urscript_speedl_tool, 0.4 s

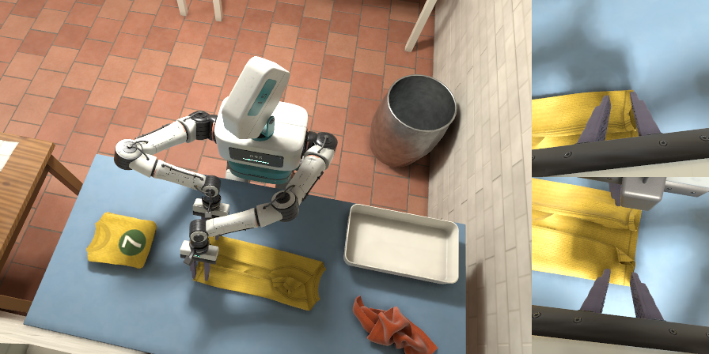R -204 1509 419, -9 90 -43, -98 0 19, 38. L -235 1507 261, -8 91 -41, -98 0 19, 38. Base. Camera 1536, 1 91 41, 100 -1 0

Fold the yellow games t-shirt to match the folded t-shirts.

speedl(in_tool([0.000, -0.002, 0.009, 0.00, 0.00, 0.00]), a=5) # right
rq_move(180) # right
speedl(in_tool([-0.001, 0.000, 0.013, 0.00, 0.00, 0.00]), a=5) # left
rq_move(180) # left
set_base([0.000, 0.000, 0.000])
